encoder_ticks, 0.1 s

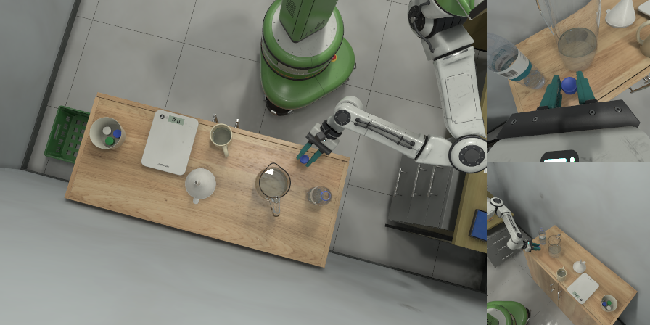R joints 9 82 117 135 -10 -74 87, 482 -416 121, 27 -75 -60, -94 -34 0, 30. Torso joints 462. Camera 486 -654 1302, -8 4 -100, 50 86 0
2152,2978,3374,3582,1934,1209,3034,30,462

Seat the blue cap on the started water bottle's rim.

2125,3041,3306,3602,1842,1207,3037,27,462
